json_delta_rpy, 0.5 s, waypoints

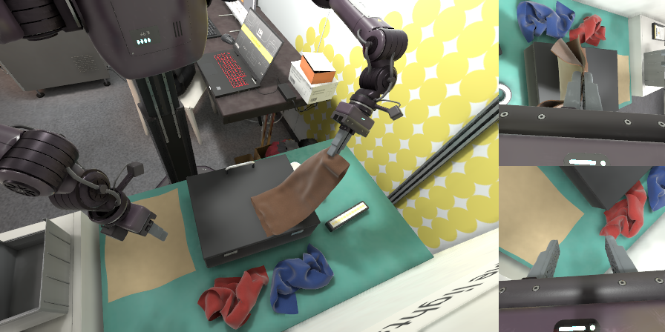R 461 -217 282, 14 24 -96, 77 58 25, 61. L 541 275 350, 26 -67 -70, -34 -74 58, 3. Base. Camera 741 -161 848, -46 36 -82, 55 83 6

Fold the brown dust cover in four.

{"right": {"position": {"x": 0.1, "y": -0.1, "z": 0.8}, "rotation": {"roll": -0.1, "pitch": 0.3, "yaw": 0.4}}, "left": {"position": {"x": -12.6, "y": 25.7, "z": 16.9}, "rotation": {"roll": 11.7, "pitch": -12.1, "yaw": -5.2}, "grip": 0.00}, "base": {"forward": -0.1, "left": -0.4, "turn_left": 0.0}}
